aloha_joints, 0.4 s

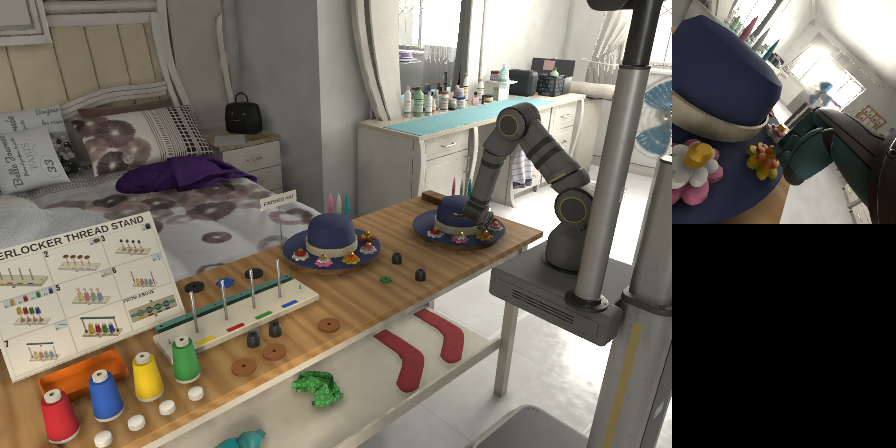R joints -5 41 -6 124 81 -53 -11, 439 -160 67, 19 -35 -92, 22 -90 39, 0, tips 18 37 67, 14 42 105, 5 37 62. Torso joints 549. Base. Camera -484 1195 784, 72 -56 -40, -62 -78 -2
[-0.083, 0.712, -0.098, 2.166, 1.422, -0.920, -0.192, 0.00, 0.018, 0.037, 0.067, 0.014, 0.042, 0.105, 0.005, 0.037, 0.062, 0.549, 0.000, 0.000, 0.000]

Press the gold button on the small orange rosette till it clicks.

[-0.095, 0.621, -0.075, 2.172, 1.515, -0.922, -0.313, 0.00, 0.018, 0.038, 0.068, 0.014, 0.038, 0.104, 0.005, 0.037, 0.062, 0.549, 0.000, 0.000, 0.000]
